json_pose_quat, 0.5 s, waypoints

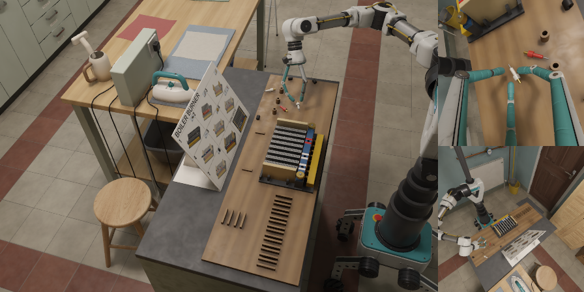R 540 -193 56, -25 49 -83, 61 -59 -53, 30, tips 0 -22 199, 19 10 200, -19 10 199. Base. Camera 321 1094 1202, 29 -60 -74, -93 -36 -7
{"arm": {"position": [0.540, -0.193, 0.056], "rotation": [0.287, -0.891, -0.350, 0.028], "gripper": 0.030, "thumb": [0.000, -0.022, 0.199], "index": [0.019, 0.010, 0.200], "middle": [-0.019, 0.010, 0.199]}, "base": [0.000, 0.000, 0.000]}

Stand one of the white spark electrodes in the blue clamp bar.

{"arm": {"position": [0.541, -0.195, 0.057], "rotation": [0.378, -0.907, -0.172, 0.072]}}
